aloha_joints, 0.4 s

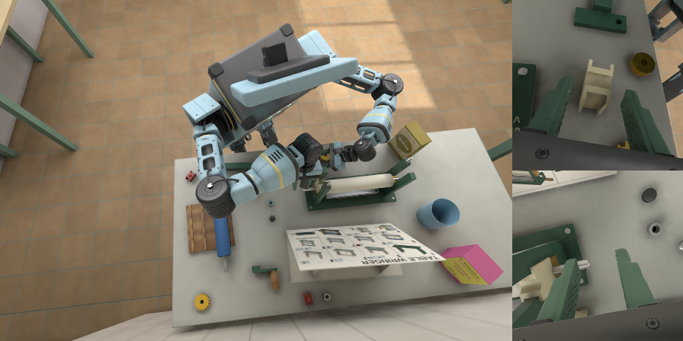R joints 138 28 -92 117 -82 96 -61, 427 -104 1075, 23 -14 -96, -51 -86 0, 36. L joints 101 44 -86 111 -54 69 -74, 355 70 940, -51 -58 -64, -76 65 1, 49. Torso joints 421. Base. Camera 578 -397 1962, -31 21 -93, 59 81 -2
[1.757, 0.765, -1.507, 1.932, -0.943, 1.206, -1.294, 0.45, 2.407, 0.489, -1.610, 2.046, -1.426, 1.680, -1.071, 0.33, 0.421, 0.000, 0.000, 0.000]

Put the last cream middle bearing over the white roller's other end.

[1.729, 0.743, -1.528, 1.959, -0.989, 1.147, -1.263, 0.45, 2.407, 0.489, -1.610, 2.045, -1.426, 1.679, -1.072, 0.33, 0.421, 0.000, 0.000, 0.000]
